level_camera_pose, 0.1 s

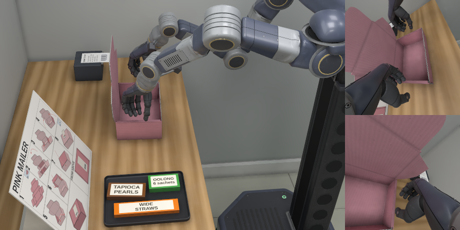R -109 967 1516, 6 100 -2, -94 6 33, 33, tips 15 23 124, 21 71 125, 4 70 125, -12 71 121, -27 74 109. L -96 960 1258, 3 98 -19, 57 -17 -80, 33, tips 15 -23 124, 21 -70 125, 5 -71 125, -13 -71 121, -27 -74 110. Base. Camera 1080, 0 61 79, 100 -1 0
R473742629506600498406506533033t500500500i500500500m500500500r500500500l500500500 L476740565503598481557483420033t500500500i500500500m500500500r500500500l500500500 B500500500

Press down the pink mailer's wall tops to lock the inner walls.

R473741629512599501402511519033 L476740564
